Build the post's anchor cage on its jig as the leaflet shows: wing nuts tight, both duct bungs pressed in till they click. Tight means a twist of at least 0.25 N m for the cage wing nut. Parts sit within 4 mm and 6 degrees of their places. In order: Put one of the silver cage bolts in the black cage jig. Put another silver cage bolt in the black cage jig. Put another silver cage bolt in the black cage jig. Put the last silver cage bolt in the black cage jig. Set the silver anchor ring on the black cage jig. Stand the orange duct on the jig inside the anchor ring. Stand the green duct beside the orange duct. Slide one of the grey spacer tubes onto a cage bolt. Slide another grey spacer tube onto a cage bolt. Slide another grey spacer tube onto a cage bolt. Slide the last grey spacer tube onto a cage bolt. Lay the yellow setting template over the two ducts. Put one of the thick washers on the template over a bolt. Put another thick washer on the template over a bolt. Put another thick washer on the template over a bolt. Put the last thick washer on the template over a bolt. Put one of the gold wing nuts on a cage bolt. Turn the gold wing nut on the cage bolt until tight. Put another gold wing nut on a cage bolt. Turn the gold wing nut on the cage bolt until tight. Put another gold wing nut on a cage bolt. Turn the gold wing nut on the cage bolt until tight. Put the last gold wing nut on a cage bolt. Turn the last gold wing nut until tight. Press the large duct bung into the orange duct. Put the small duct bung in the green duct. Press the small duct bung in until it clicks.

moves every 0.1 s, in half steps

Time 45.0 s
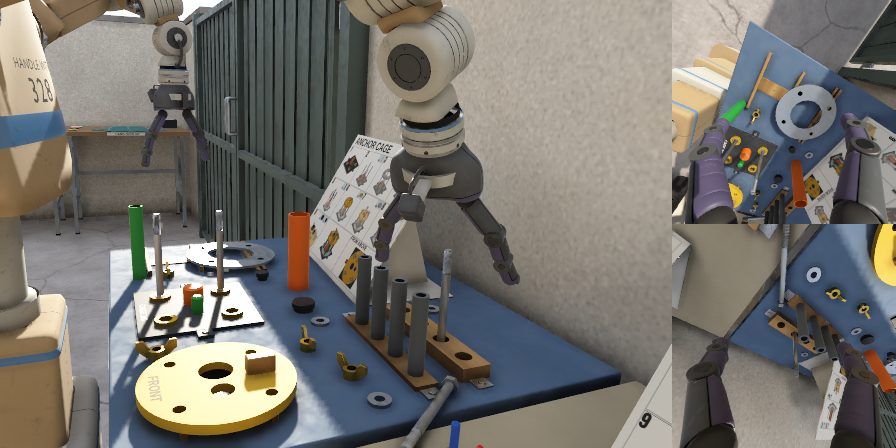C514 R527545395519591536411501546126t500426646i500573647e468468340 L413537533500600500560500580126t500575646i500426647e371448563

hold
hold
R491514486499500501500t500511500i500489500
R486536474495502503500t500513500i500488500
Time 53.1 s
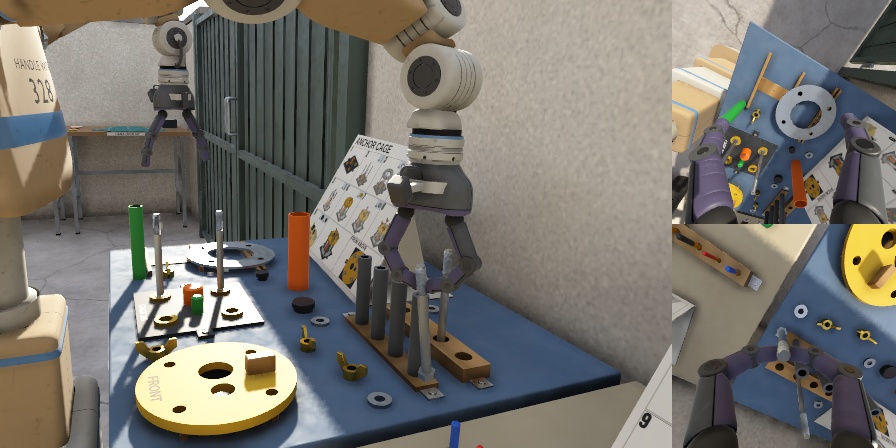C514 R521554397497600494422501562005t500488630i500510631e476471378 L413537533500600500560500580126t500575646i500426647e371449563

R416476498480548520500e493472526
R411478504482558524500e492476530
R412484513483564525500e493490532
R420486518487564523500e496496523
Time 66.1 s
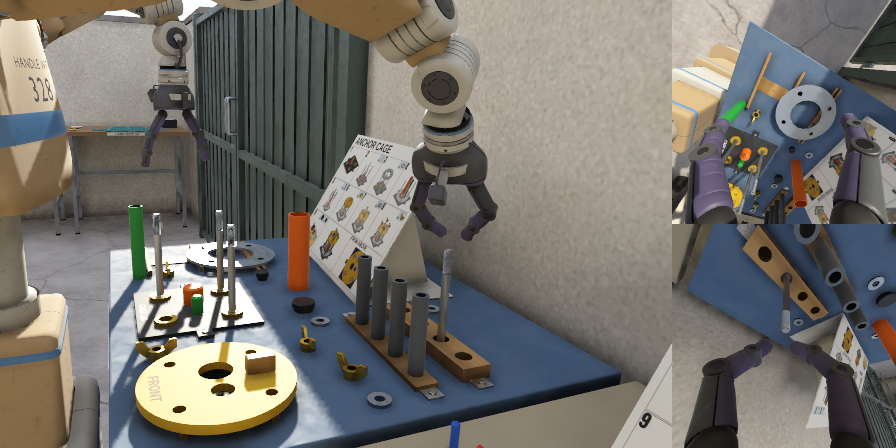C514 R537546432519587546407500538019t500479645i500515645e476469371 L413537533500600500560500580126t500575646i500426647e371448563

Rt500498501i500505502
Rt500497501i500507502
Rt500495502
hold
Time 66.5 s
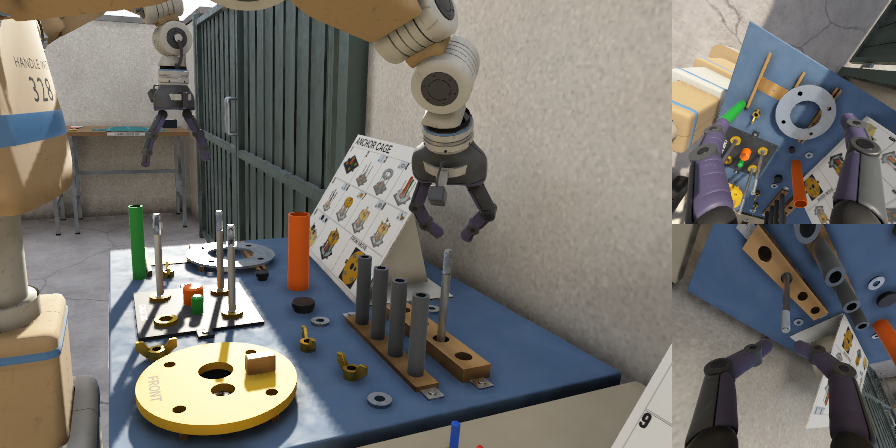C514 R537546432519587546407500538024t500478646i500519646e476469371 L413537533500600500560500580126t500575646i500426647e371448563

hold
R494496500
hold
hold
R496502499
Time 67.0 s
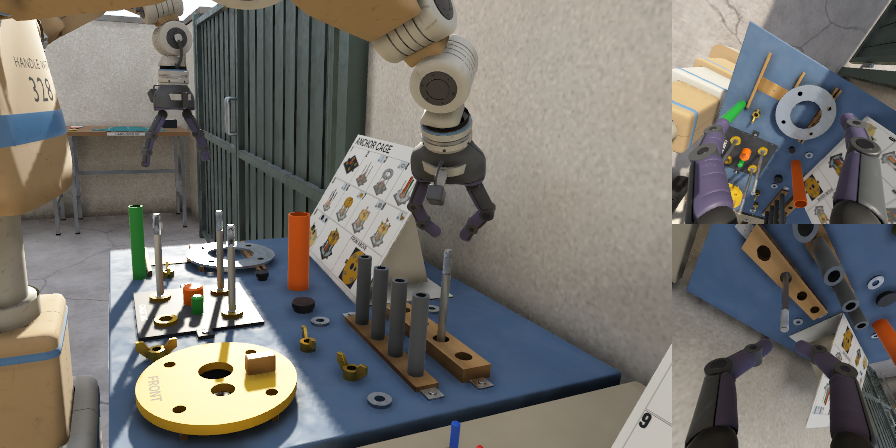C514 R537546433519587546407500538025t500479646i500521646e476469371 L413537533500600500560500580126t500575646i500426647e371448563

R496522499
R493546499
R496562499
R497566497
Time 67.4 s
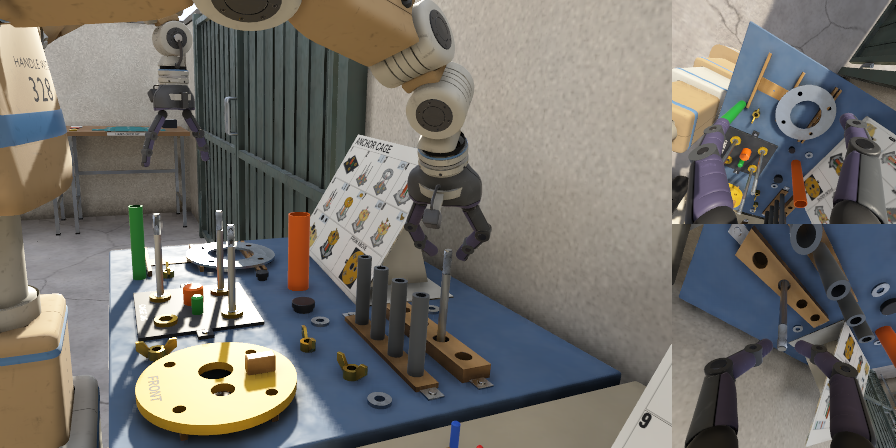C514 R537555433519587546407500538025t500479646i500521646e477475371 L413537533500600500560500580126t500575646i500426647e371448563

R497550497
R496530499500500500500
R496514499
hold
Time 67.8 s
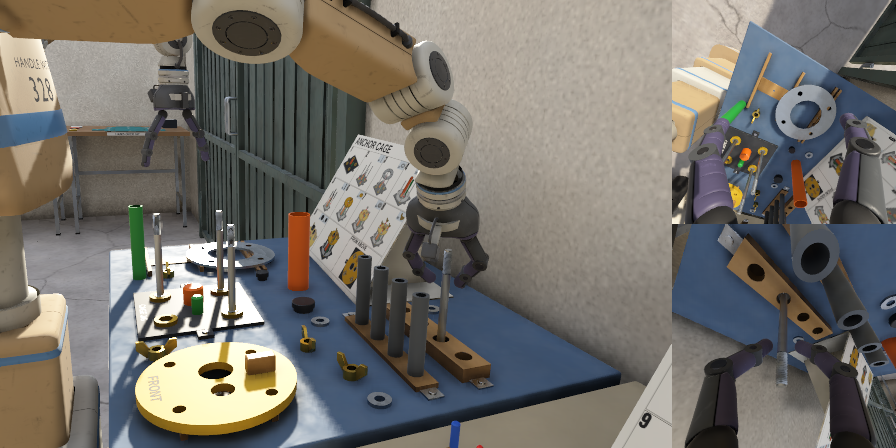C514 R537563433518587546407499538025t500479646i500521646e477480373 L413537533500600500560500580126t500575646i500426647e371448563

R497498500
hold
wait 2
R496496496t500504500i500496500
R497496495
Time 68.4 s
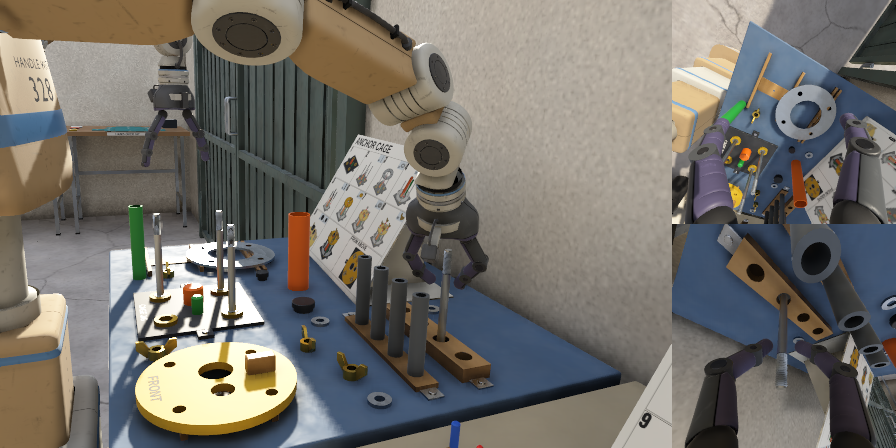C514 R537563433518587546407500538024t500479646i500520646e477480373 L413537533500600500560500580126t500575646i500426647e371448563

Rt500504500i500495500
R497494497t500504500i500495500
R497476497t500504500i500495500
R497452497t500504500i500495500
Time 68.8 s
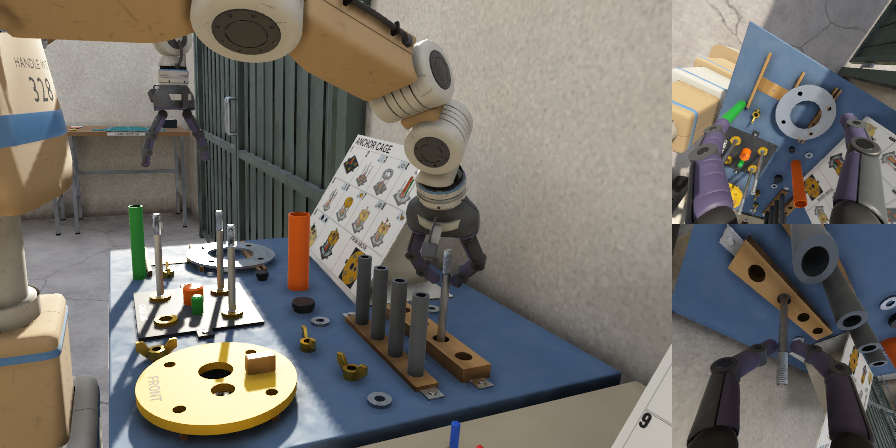C514 R537561432518587546407500538012t500485646i500514646e477479372 L413537533500600500560500580126t500575646i500426647e371448563

R496434499500496500500t500504500i500495500
R492418501500490500500t500504500i500495500
R480402501500484500500t500504498i500493497
R463392502500480500500t500513494i500480490
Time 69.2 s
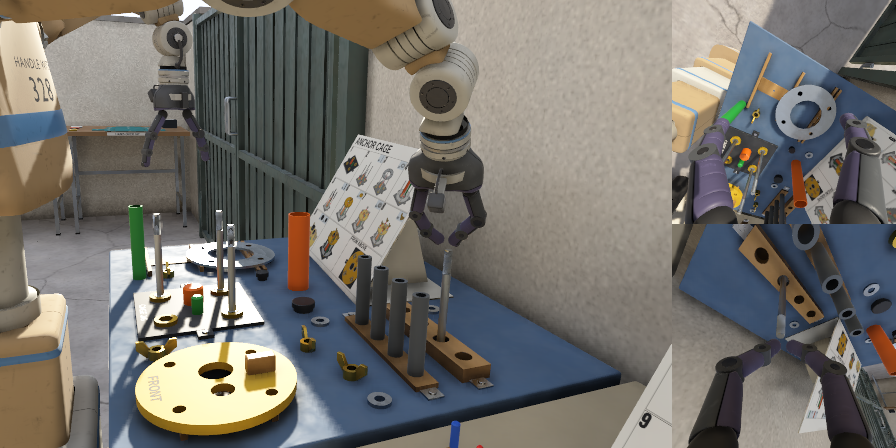C514 R535545433516587547405500531003t500489646i500509646e476469370 L413537533500600500560500580126t500575646i500426647e371448563

R445406505500478500500t500519490i500473484
R424424508499474501500t500501502i500500503e481442476
R403450510499472501500i500501503e481454467
R386470514499468501500t500501502i500500502e482470463
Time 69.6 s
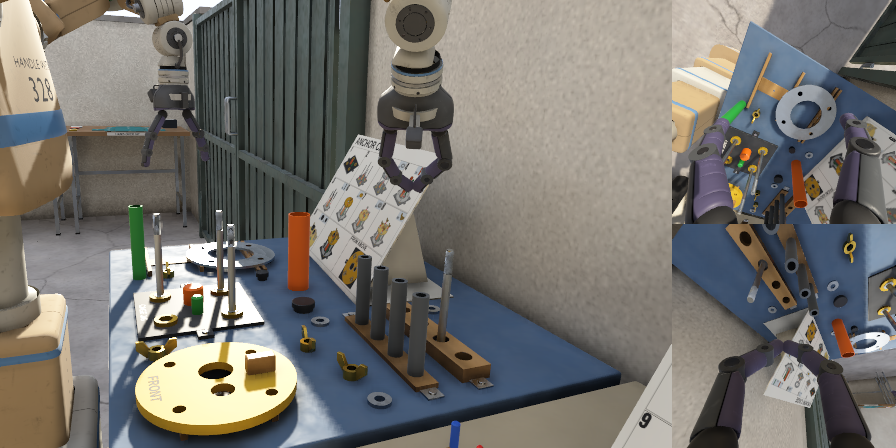C514 R520529434508587549401501514000t500492646i500506646e472457362 L413537533500600500560500580126t500575646i500426647e371448563

R375494515501466501500t500503499i500495498e488486465
R375512515501466501500t500512494i500483491
R376524516500464503500t500514493i500480489
R376532516500462503500t500507497i500490496
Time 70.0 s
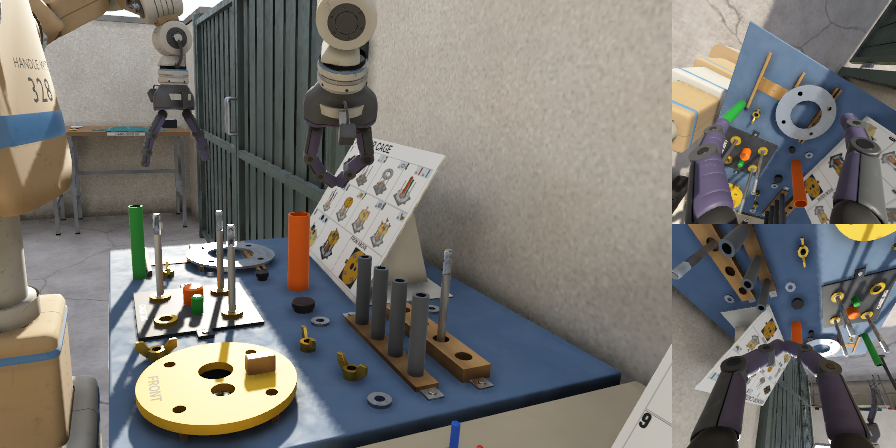C514 R494531438495587549401501489000t500493646i500505646e470455355 L413537533500600500560500580126t500575646i500426647e371448563

R379538516500464503500t500502499i500496499
R379542516501464501500
R380546514500464500500e511514523
R383548514500466500500e512512538
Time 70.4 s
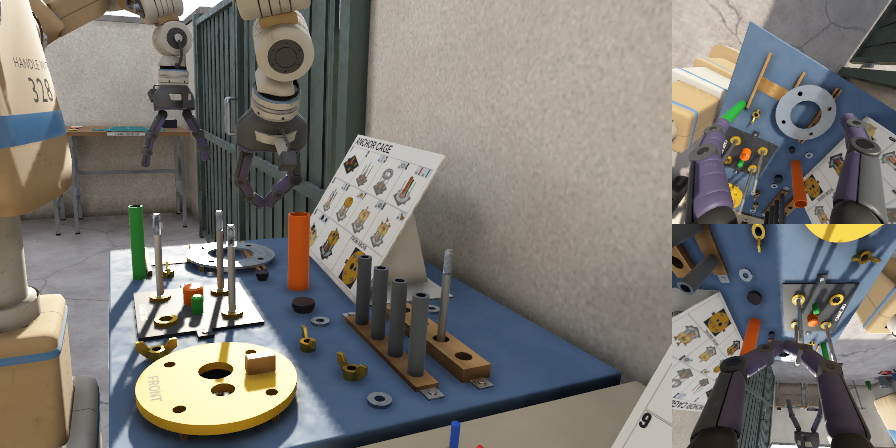C514 R468540441483587546407501464000t500492646i500505647e471458357 L413537533500600500560500580126t500575646i500426647e371448563

R382552516500470503500i500496498
R385552516500472503500t500502498
R390550512501474501500
R403542510500480500500
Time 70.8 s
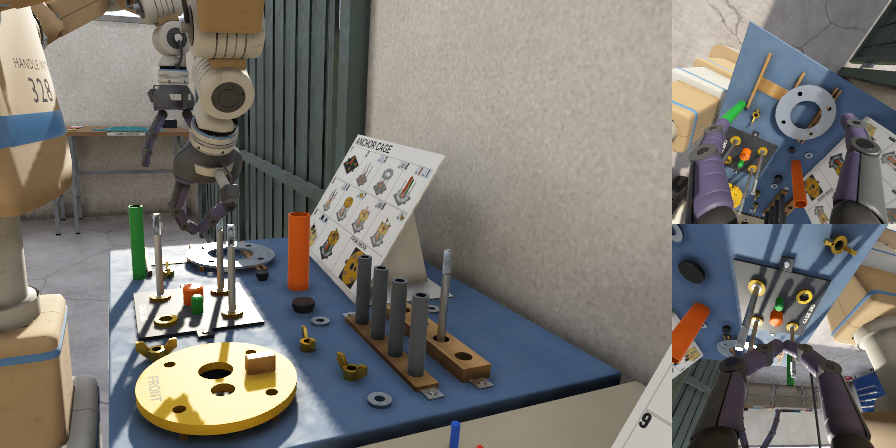C514 R444552444473587542417500445000t500492646i500505646e475463368 L413537533500600500560500580126t500575646i500426647e371448563

R430530507500486500500t500503499
R454520504501492501500
R475510502501496501500
R490502499
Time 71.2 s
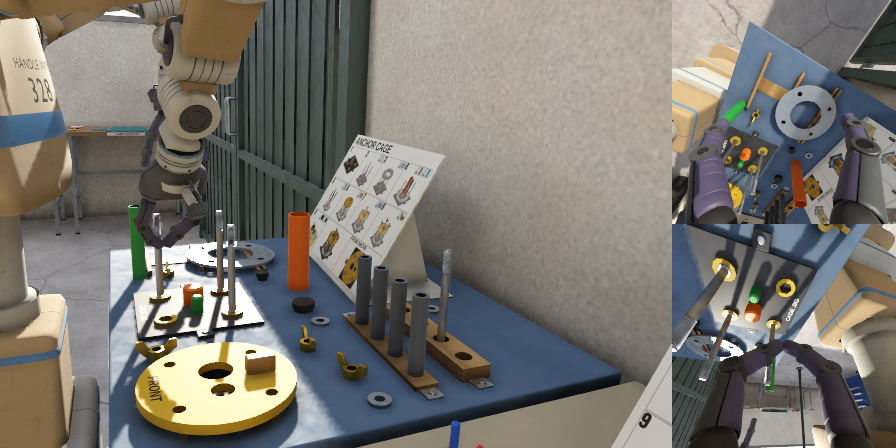C514 R433557446469587540421500439000t500492646i500505646e476468375 L413537534500600500560500580126t500575646i500426647e371448563

hold
hold
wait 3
R501500496
Rt500502499
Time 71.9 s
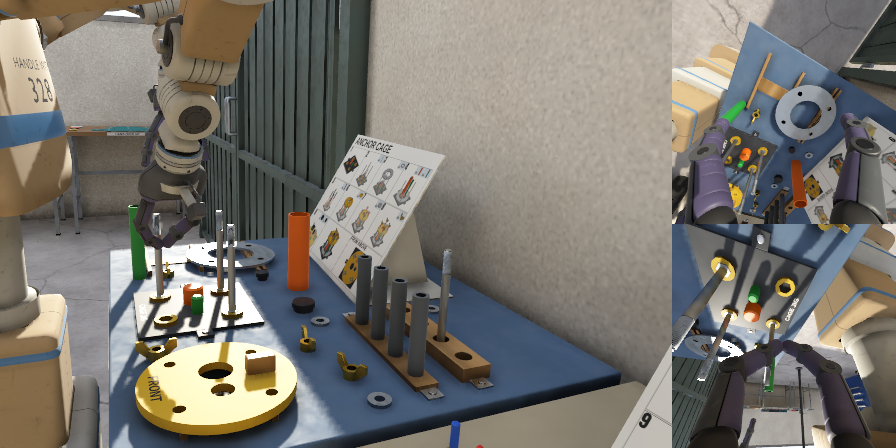C514 R433557446469587540421500439000t500492646i500505646e476468375 L413537533500600500560500580126t500575646i500426647e371448563

Ri500497499
hold
hold
R499488499t500501499i500499499e496486504
R499478499t500494500i500507500
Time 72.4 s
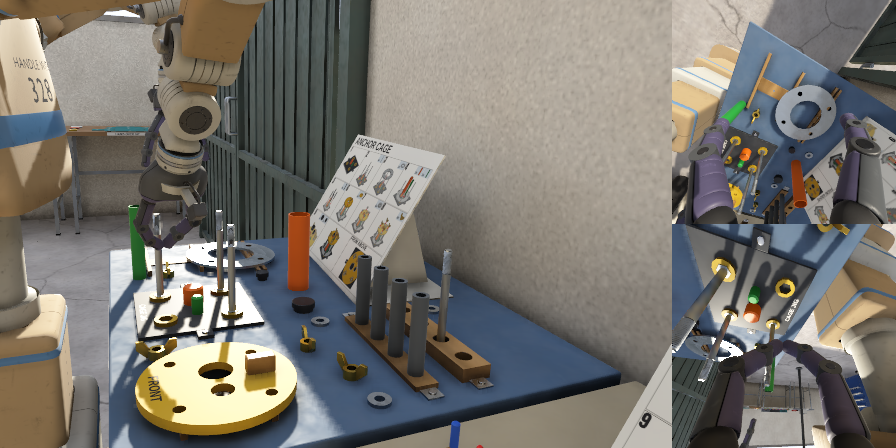C514 R433556446469586540421500439000t500491646i500505646e475467375 L413537533500600500560500580126t500575646i500426647e371448563

R499474499t500488500i500515500
R499476499t500487501i500517501
R499484499t500491500
Ri500506500
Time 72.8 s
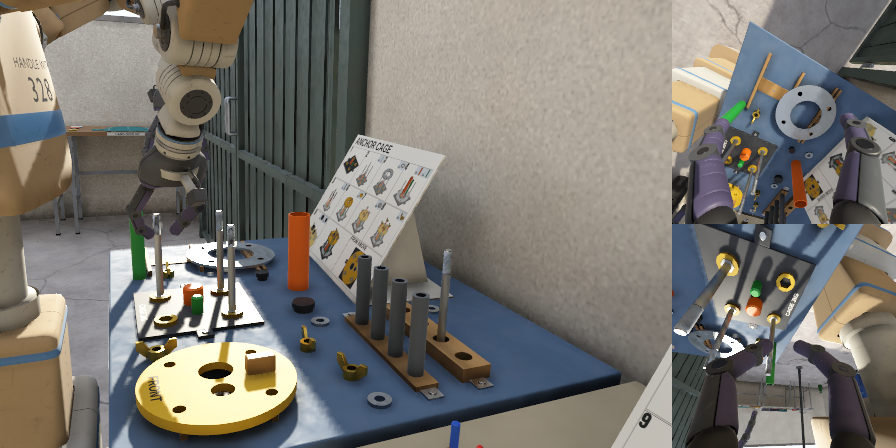C514 R433552446469587540421500439025t500478646i500520647e475463374 L413537533500600500560500580126t500575646i500426647e371448563

Rt500499500
hold
Rt500501500i500499500
hold
Rt500501500
hold
R503496497
R521484494501504499500
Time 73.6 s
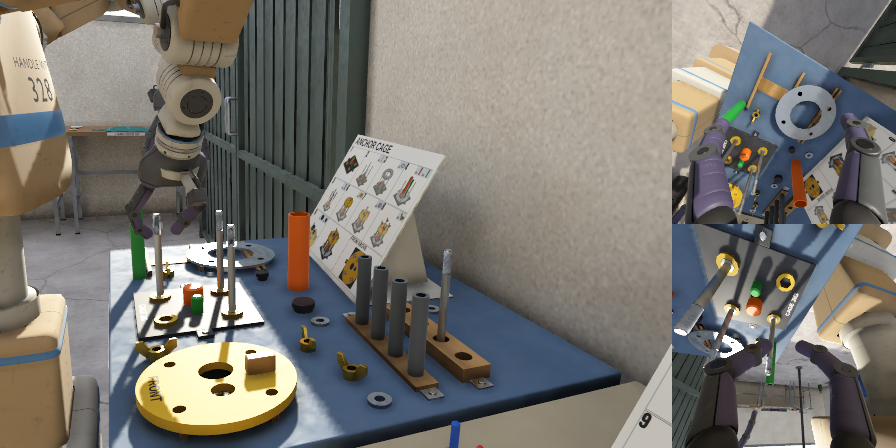C514 R433552446469587540421500439026t500478646i500521647e475463374 L413537533500600500560500580126t500575646i500426647e371448563

R543474490501510499500
R576472487500518500500
R602476484500526500500
R615480482500532500500
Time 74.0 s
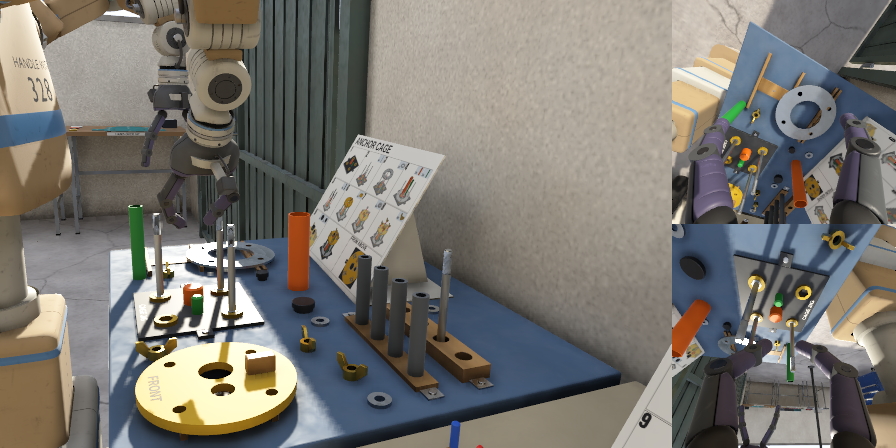C514 R449547444475586543414500450026t500478646i500521647e474461364 L413537533500600500560500580126t500575646i500426647e371448563

R622482483500536500500e490492460
R625484482499540499500
R626486481499544499500
R626488481499544499500
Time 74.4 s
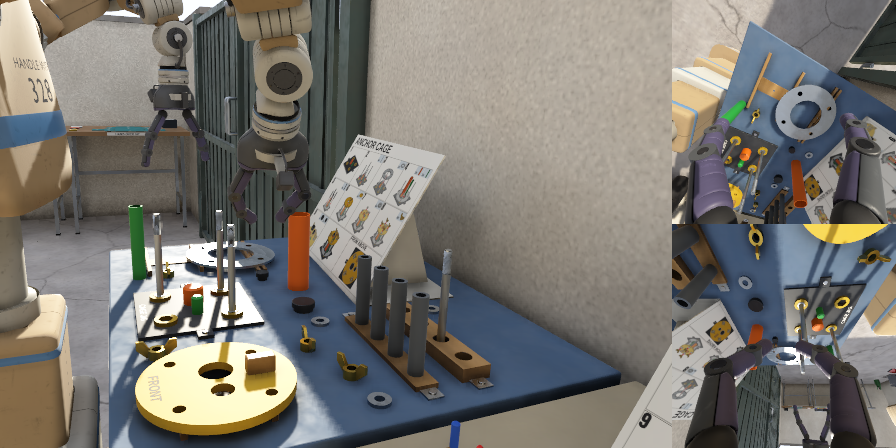C514 R476544440488587548403500476026t500478646i500521647e472460356 L413537533500600500560500580126t500575646i500426647e371449563

R626490481499544499500
R627492484499544499500
R624494484500544497500
R625496482500542497500e509508532
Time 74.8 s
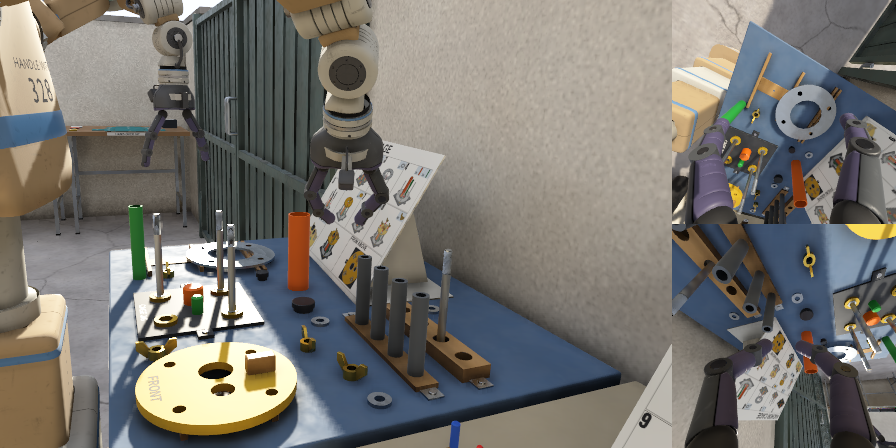C514 R504543437503587549400499508026t500478646i500521647e473463357 L413537533500600500560500580126t500575646i500426647e371448563

R624496484501538499500
R615500487501532499500
R605506486499528499500
R575512491499520499500
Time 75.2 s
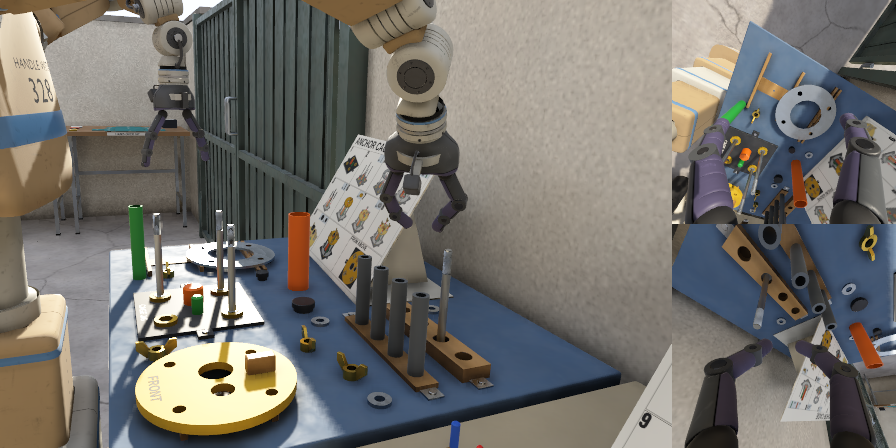C514 R530543433515587547405499532026t500478646i500521647e475466367 L413537533500600500560500580126t500575646i500426647e371448563

R544514496500512497500
R520510499500506497500
R506502500
hold
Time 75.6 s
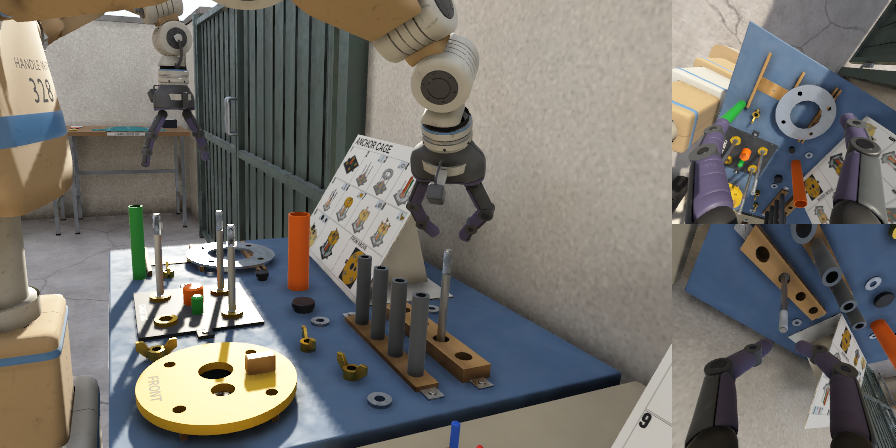C514 R537546433518587546407499537026t500478646i500521647e476469371 L413537533500600500560500580126t500575646i500426647e371448563

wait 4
R496498499
hold
hold
R496522496
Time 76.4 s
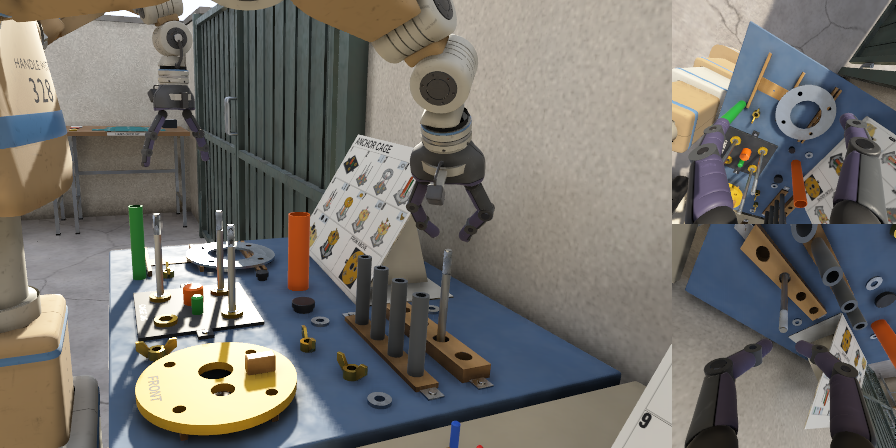C514 R537546433518587546407500537026t500478646i500521647e476469371 L413537533500600500560500580126t500575646i500426647e371448563

R495548493
R497562495501502499500
R497564497
R496552499
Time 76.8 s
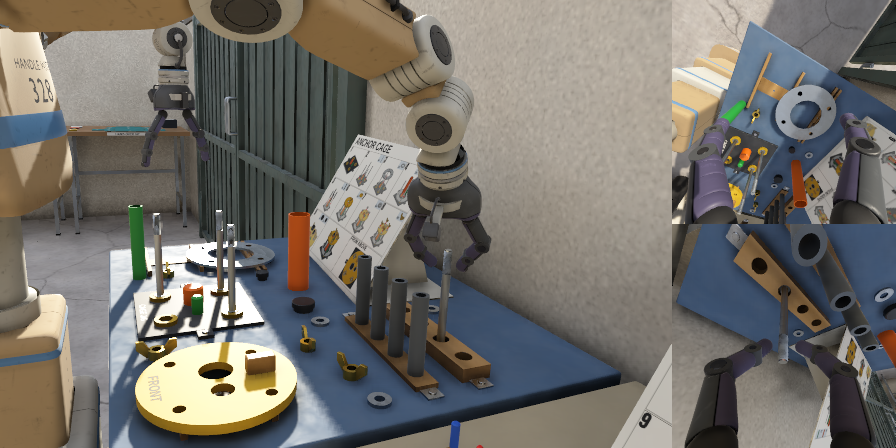C514 R537558432519587546408500538026t500478646i500521647e477477371 L413537533500600500560500580126t500575646i500426647e371448563

R496530499
R497514497
hold
R496500499
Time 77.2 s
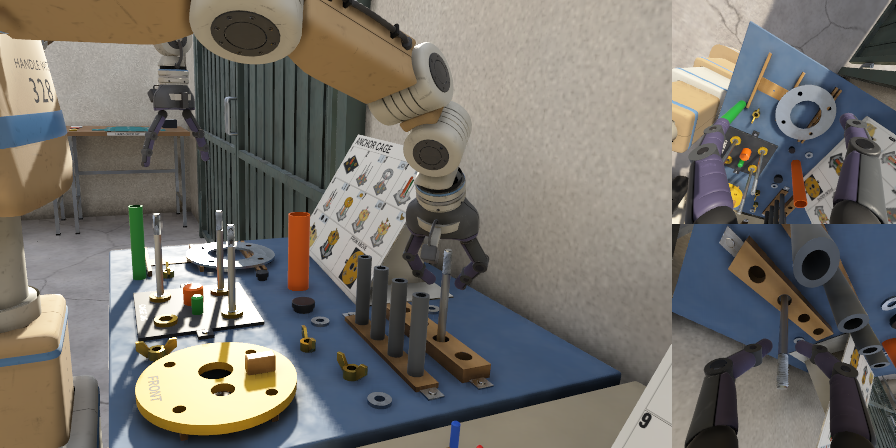C514 R537563432519587546408500538026t500478646i500521647e477480372 L413537533500600500560500580126t500575646i500426647e371448563

hold
hold
hold
Rt500505500i500495500
hold
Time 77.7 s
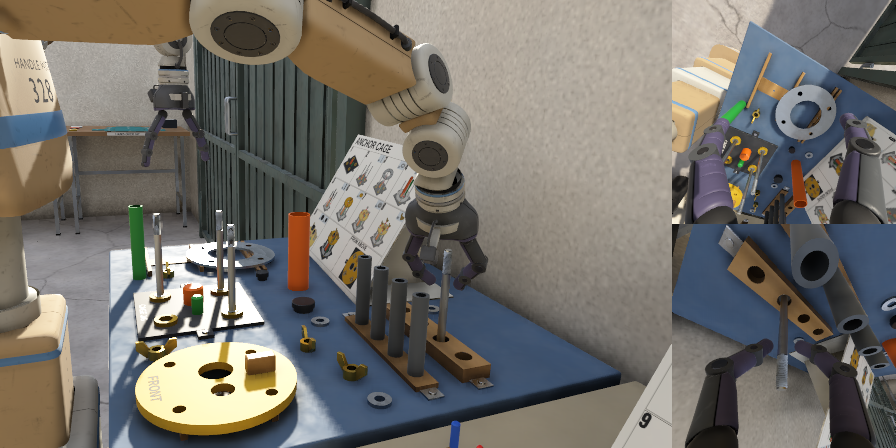C514 R537563432519587546408500538022t500481646i500519647e477480372 L413537533500600500560500580126t500575646i500426647e371448563

Rt500505500i500495500
Rt500505500i500495500
Rt500505500i500495500
Rt500505500i500495500
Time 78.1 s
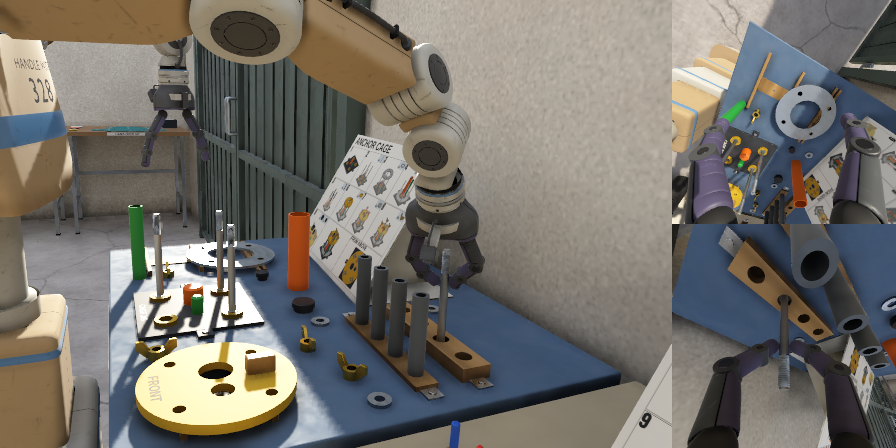C514 R537563432519587546408500538010t500487646i500514647e477480372 L413537533500600500560500580126t500575646i500426647e371448563

Rt500505500i500495500
Rt500503499i500495498
Rt500510495i500483492
Rt500518490i500473484
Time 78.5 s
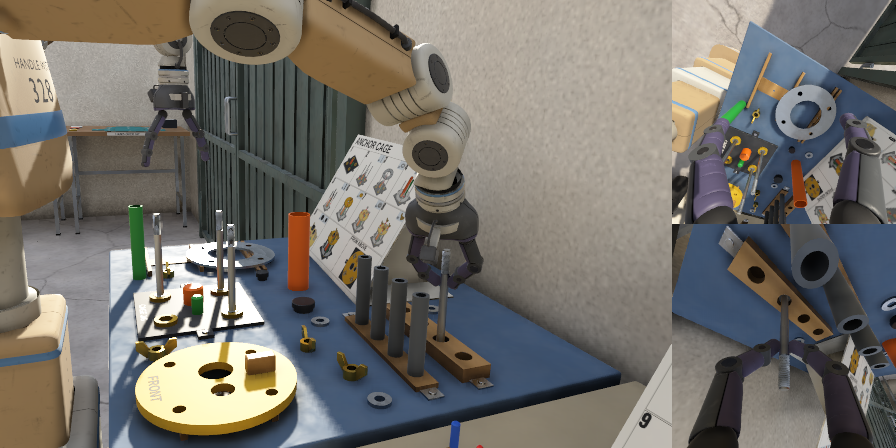C514 R537564432519587546408500538006t500489646i500512646e477480372 L413537533500600500560500580126t500575646i500426647e371448563

R499484499t500520489i500470483
R499462499t500520489
R496440499500498500500
R493424499500494500500t500519490
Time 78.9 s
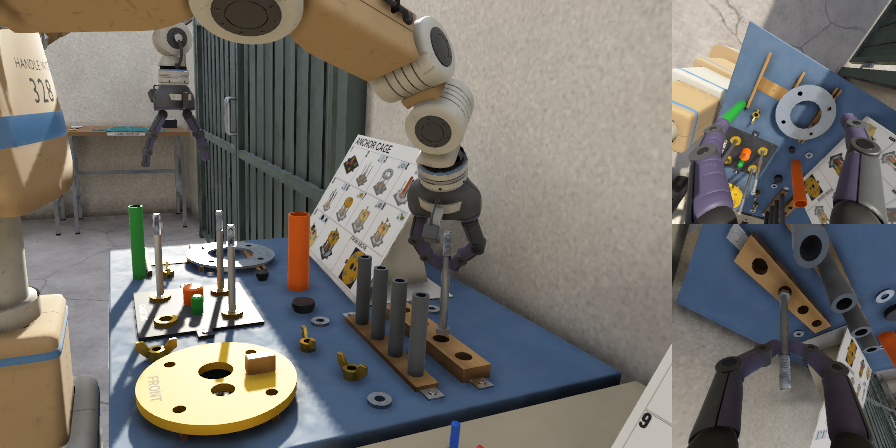C514 R537555432519587546407500537005t500490645i500511646e477476371 L413537533500600500560500580126t500575646i500426647e371448563

R486410501500486500500
R475394502500480500500e489432498
R454394504500478500500
R434410505500476500500
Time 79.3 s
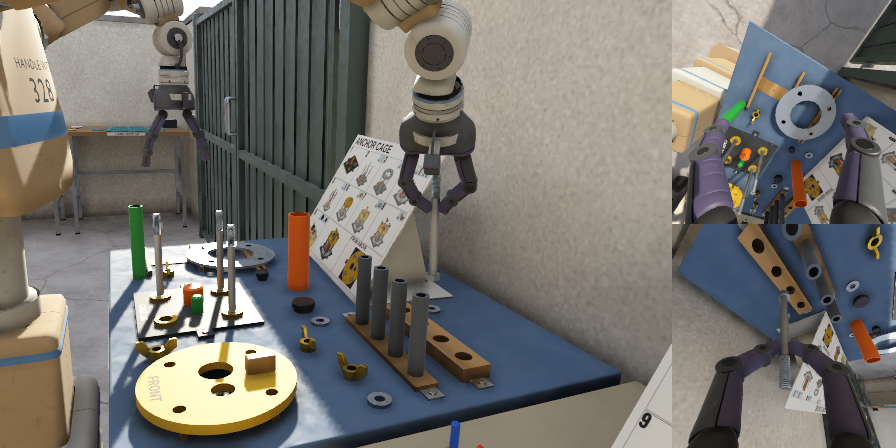C514 R530535433513587548403501524005t500490645i500511646e474462367 L413537533500600500560500580126t500575646i500426647e371448563

R414436510499474501500
R396462512500472503500
R379482516501468501500
R375502515500464500500
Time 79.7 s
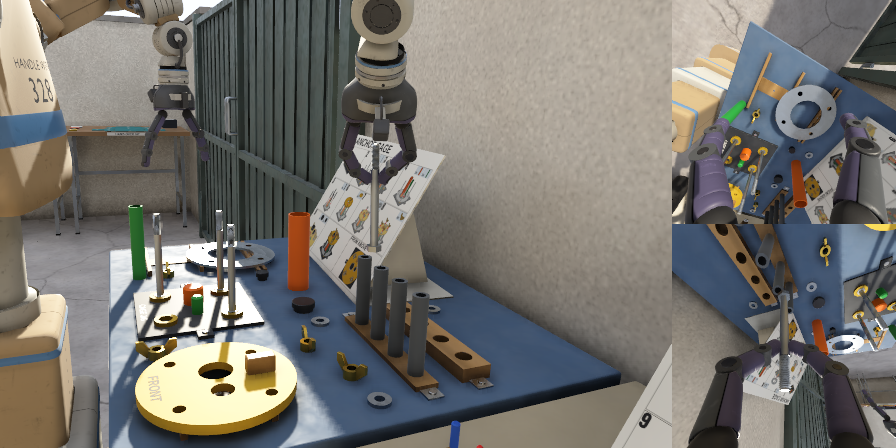C514 R507528436502587550400501503005t500490645i500511646e470455358 L413537533500600500560500580126t500575646i500426647e371448563

R373518516499462501500
R373528516500462503500e499504492
R375536518500464503500e503506500
R376542516501464501500e506510508
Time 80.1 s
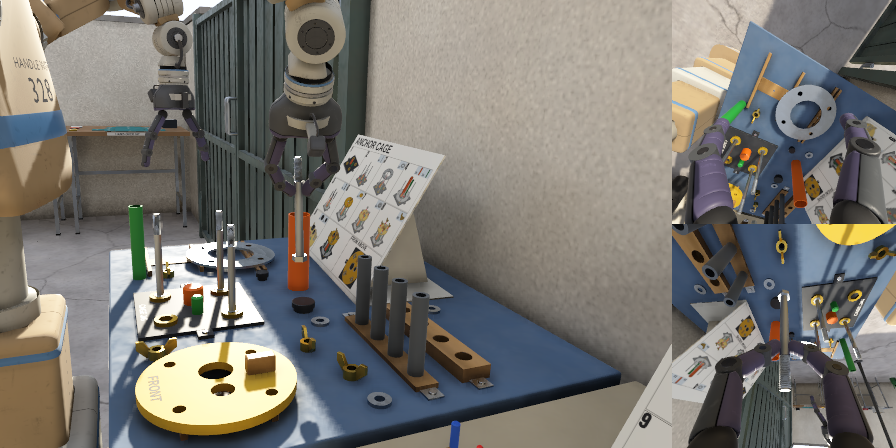C514 R481535439489587548403500477005t500490645i500511646e470455355 L413537533500600500560500580126t500575646i500426647e371448563

R379546516501464501500
R382546516500466500500
R383548514499468501500
R383550514500468503500
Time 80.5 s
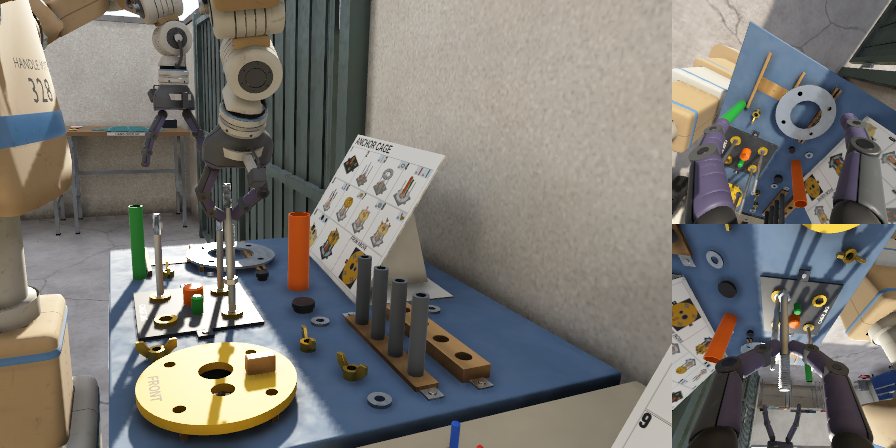C514 R456546443477587544412500453005t500490645i500511646e472459360 L413537533500600500560500580126t500575646i500426647e371448563

R389548514501472501500
R396548512501478501500e512528562
R414540510500482500500
R441526506500488500500
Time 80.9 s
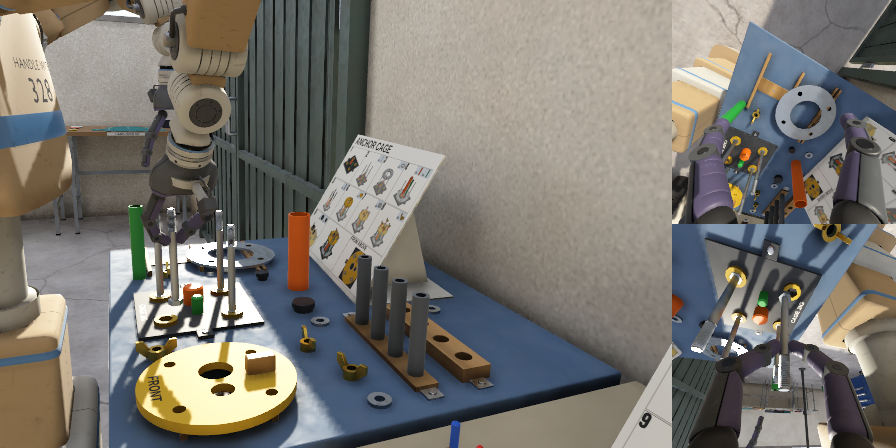C514 R436556445470587540420500440005t500490645i500511646e475464373 L413537533500600500560500580126t500575646i500426647e371448563

R465512504
R483504498
R494500498
hold
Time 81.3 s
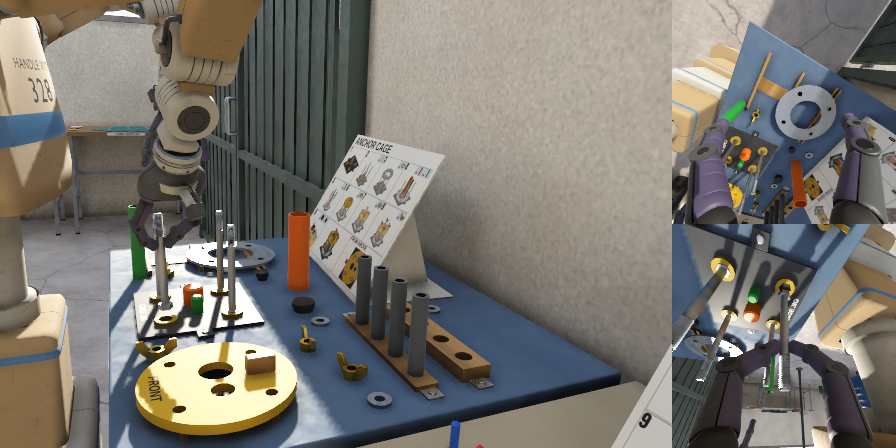C514 R432557446470587540421500439005t500490645i500511646e475467376 L413537533500600500560500580126t500575646i500426647e371448563

hold
hold
hold
hold
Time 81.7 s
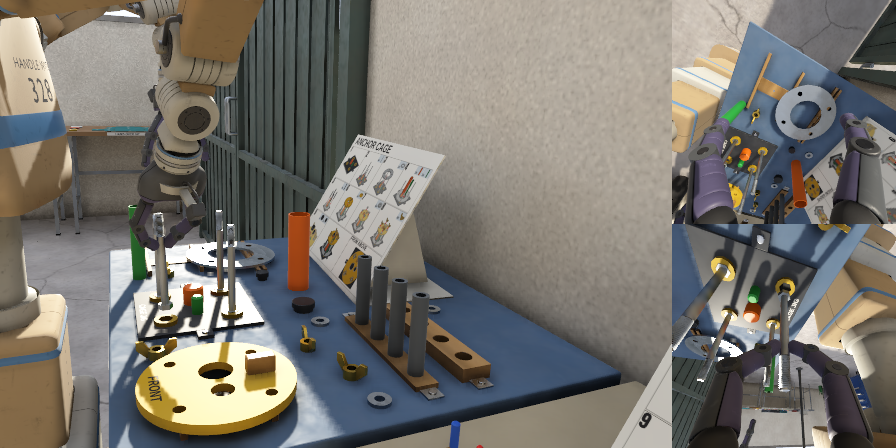C514 R432557446470587540421500439005t500490645i500511646e475467376 L413537533500600500560500580126t500575646i500426647e371448563

R501496496
hold
R500498497
hold
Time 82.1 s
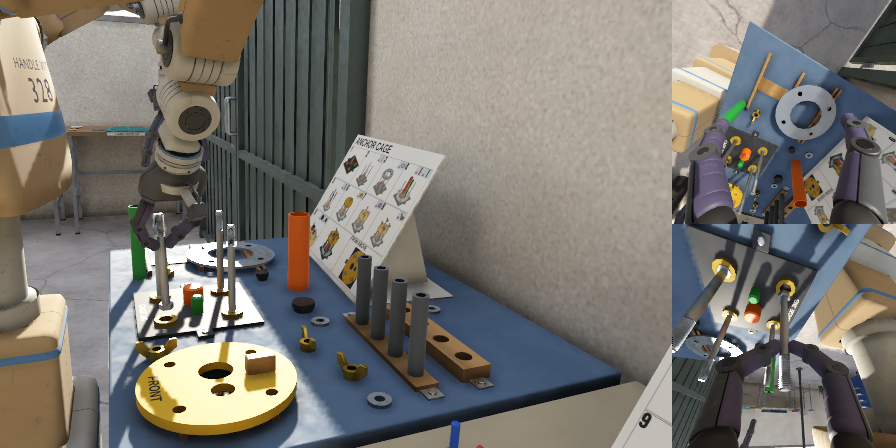C514 R433557446470587540421500439005t500490645i500511646e475467376 L413537533500600500560500580126t500575646i500426647e371448563

hold
R499510499497500500500
R497524500494500500500
R497526500
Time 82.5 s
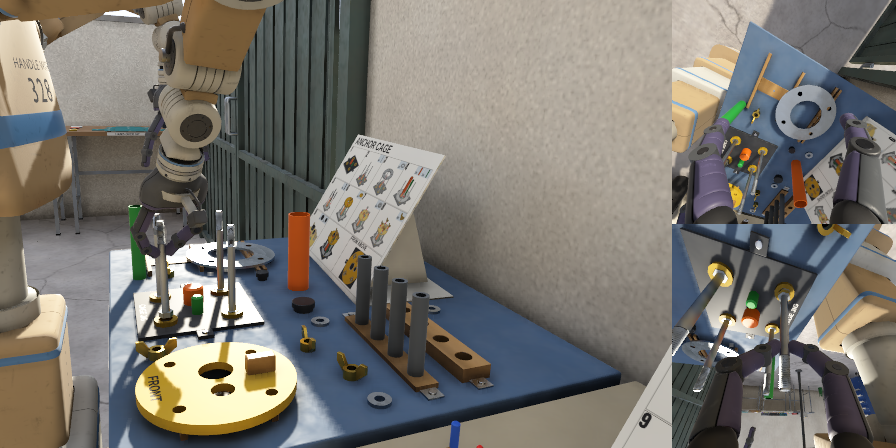C514 R433561446469588537421498439005t500490645i500511646e476468378 L413537533500600500560500580126t500575646i500426647e371448563

R499520499
R498510496
hold
hold
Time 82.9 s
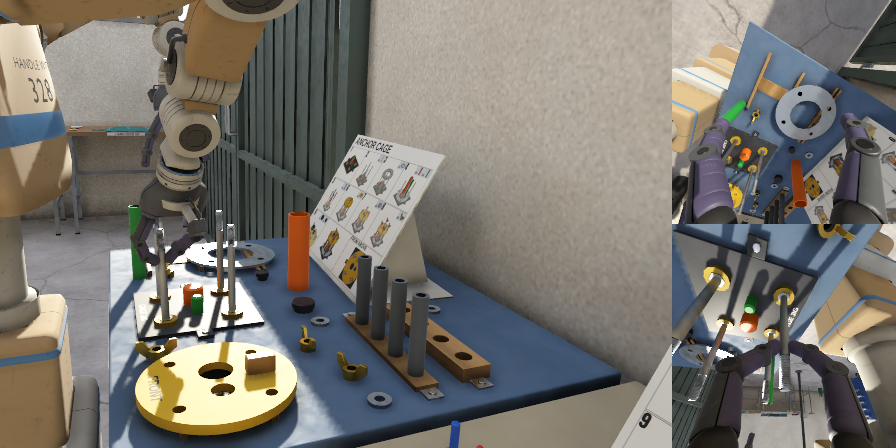C514 R432563446469588537421498439005t500490645i500511646e476471379 L413537533500600500560500580126t500575646i500426647e371448563

hold
Rt500515493i500477488
R499498499t500505498i500492497
Rt500499500i500501500
Rt500497500i500503500
Rt500495500i500505500
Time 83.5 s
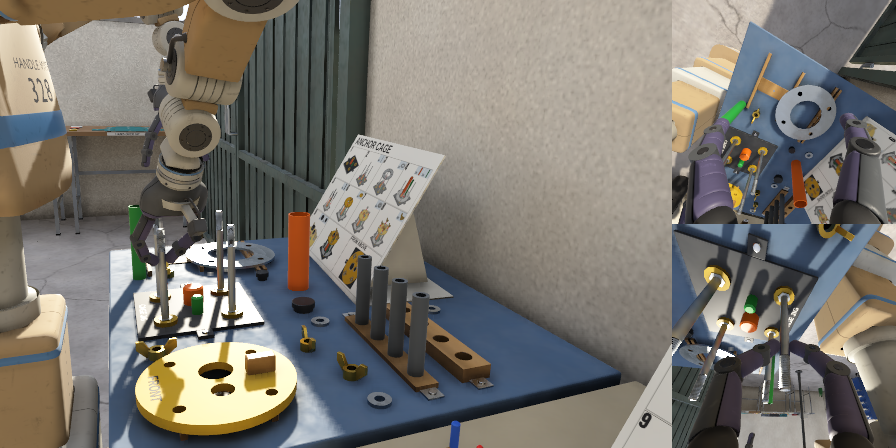C514 R433563446469588537421498439009t500487646i500513646e476471379 L413537533500600500560500580126t500575646i500426647e371449563

Rt500491500i500508500
hold
hold
hold
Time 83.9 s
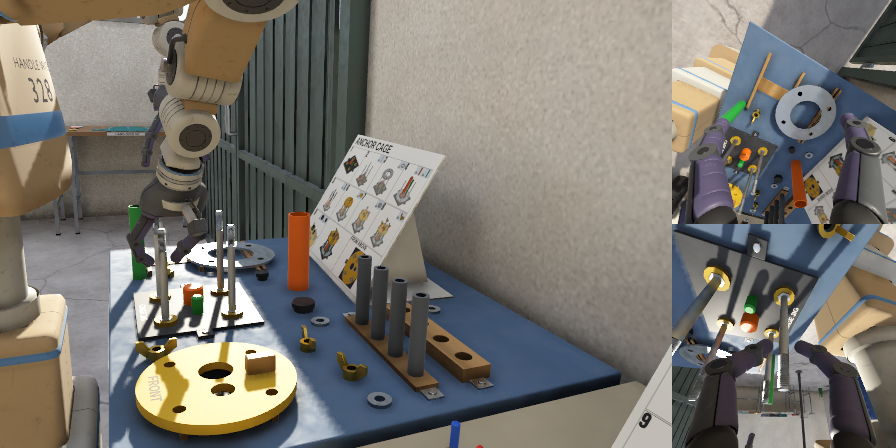C514 R433563446469588537421498439025t500479646i500521646e476471379 L413537533500600500560500580126t500575646i500426647e371449563

hold
hold
hold
R499474499 L515506498500488500500t500498500i500502500
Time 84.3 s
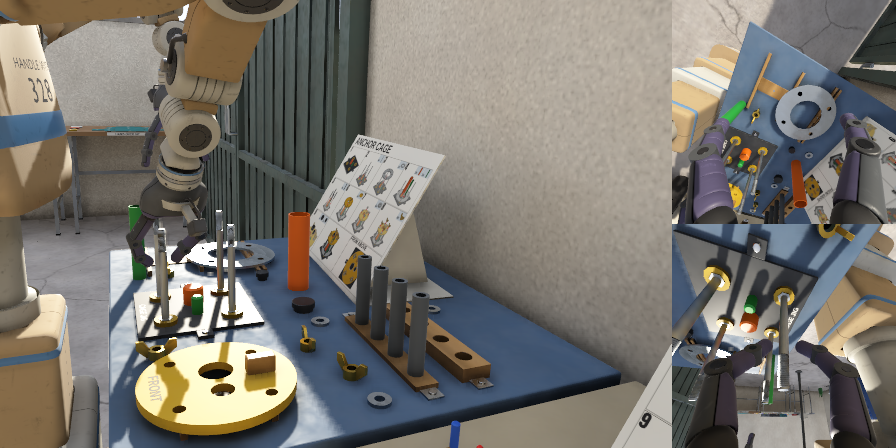C514 R432563446469588537421498439026t500478646i500521646e476471379 L413537533500600500559500581126t500574646i500426647e371448563

R499450499 L535520496500472500500t500488500i500512500
R500430497 L549544496501452501500t500488500i500512500
R501420496499500501500e485436481 L559568496501436501500t500490500i500511500
R508430494497504500500 L563584495501422501500t500493500i500511500
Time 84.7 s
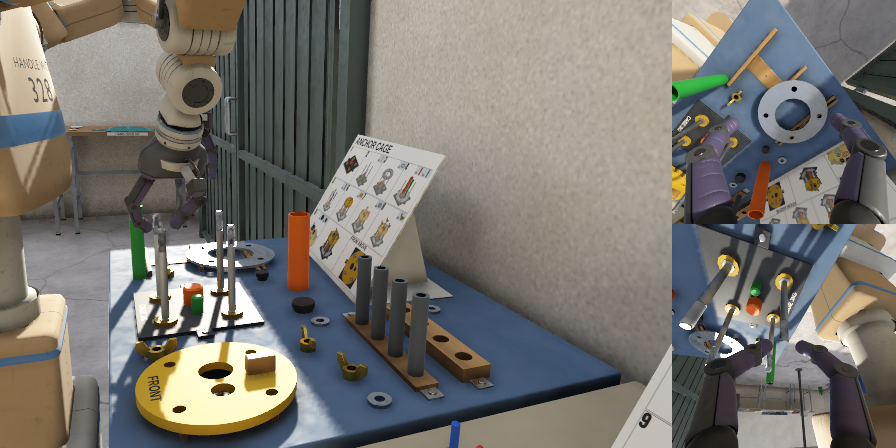C514 R433548446470588537420498440026t500478646i500521646e474460376 L425549533498600500524501597105t500561646i500440647e383454560

R521448492497508497500 L565592496503414500500t500494500i500511500
R544464477491514495500 L562590496501420499500t500495500i500511500
R566472462487522491500 L556582497501430499500t500494500i500511500
R582476444481532488500 L542564497501450499500t500493500i500511500
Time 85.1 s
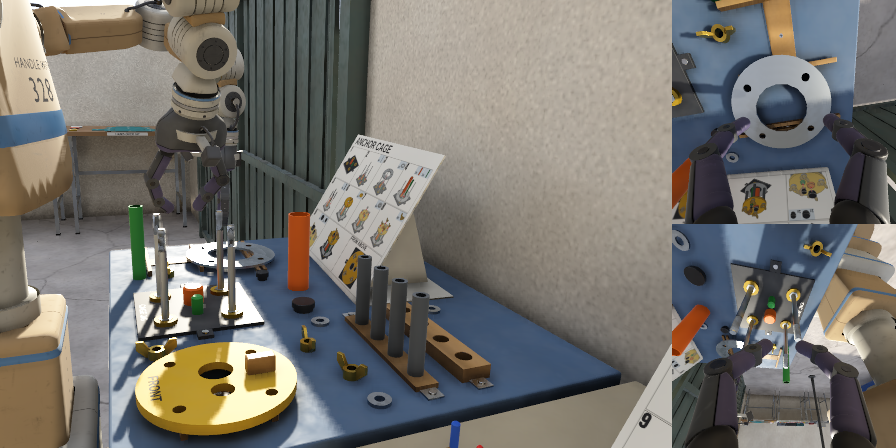C514 R445541440479592534413498451026t500478646i500521646e471452368 L437568533496600499469500595083t500554646i500453647e397468555

R584480430477540487500e479466457 L527540497501472499500t500492500i500511500e527528481
R580484419474544487500e476466463 L513518498500486497500t500492500i500512500
R575488406470546489500e478470467 L504504498500494497500t500492500i500511500
R565490400470546492500e480478469 Lt500492500i500505500
